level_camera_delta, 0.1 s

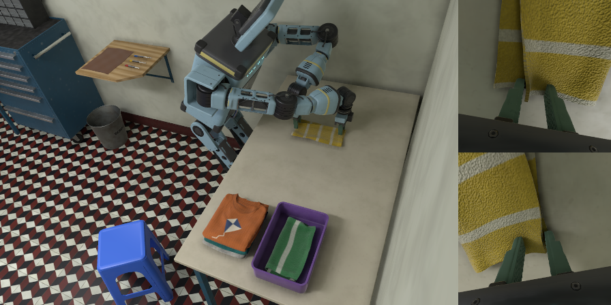R 380 1318 1397, -1 100 -1, 48 1 88, 28. L 174 1318 1475, 0 100 2, -48 2 -88, 28. Base. Camera 2118, -10 70 70, 99 13 0

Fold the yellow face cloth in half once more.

R498501497500500500494 L498500497500500499494
